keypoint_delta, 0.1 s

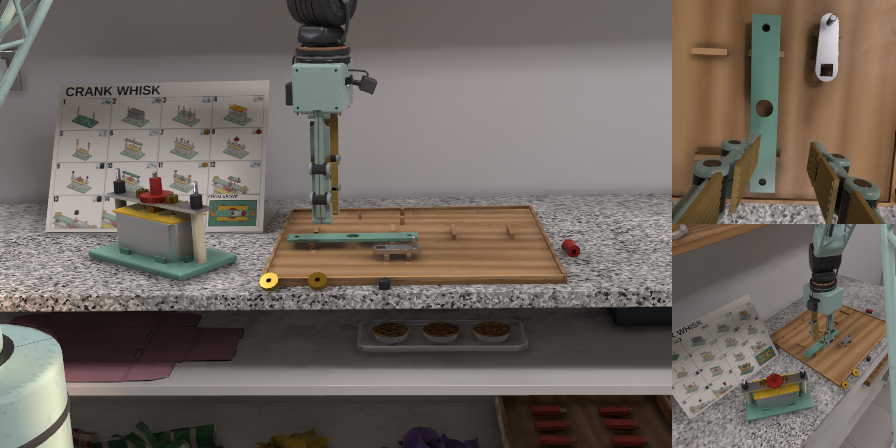R -31 403 1556, -2 100 -1, -17 -2 -99, 54. Base. Camera 492, -1 27 96, 100 3 0

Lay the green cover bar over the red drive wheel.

R529518515501498505512501503 B500500500
